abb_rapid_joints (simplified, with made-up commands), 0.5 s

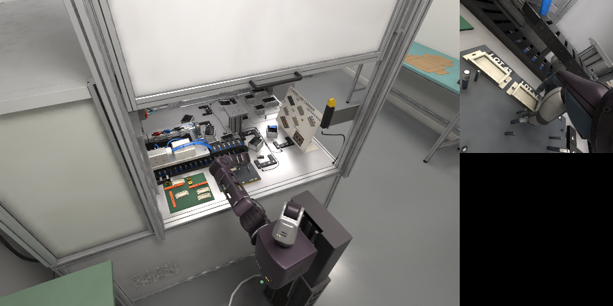R joints 148 82 65 79 -58 -49 -92, -137 -684 36, -3 -2 -100, -10 -99 2, 29, tips 13 10 105, 12 66 105, 6 36 61, -9 33 53, -18 33 48. Torso joints 667. Base. Camera 428 302 1252, -34 -64 -69, -88 47 0
MoveAbsJ [147.9,81.9,65.3,79.3,-58.3,-49.1,-92.0], v10, fine, tool0;
g_MoveTo 28.5;
Set_thumb [12.9,10.1,104.7];
Set_index [12.5,66.0,105.5];
Set_middle [5.6,36.4,61.2];
Set_ring [-8.6,33.4,53.0];
Set_little [-18.0,32.6,48.0];
Set_torso [666.9];
Set_base [0.0,0.0,0.0];

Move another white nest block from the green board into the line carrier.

MoveAbsJ [147.9,66.3,68.6,90.7,-65.8,-45.2,-90.7], v200, fine, tool0;
g_MoveTo 26.6;
Set_thumb [13.0,12.5,104.7];
Set_index [12.4,66.0,105.5];
Set_middle [5.6,36.5,61.5];
Set_ring [-8.6,33.4,55.5];
Set_little [-17.9,32.5,49.6];
Set_torso [665.2];
Set_base [-0.1,0.1,0.0];
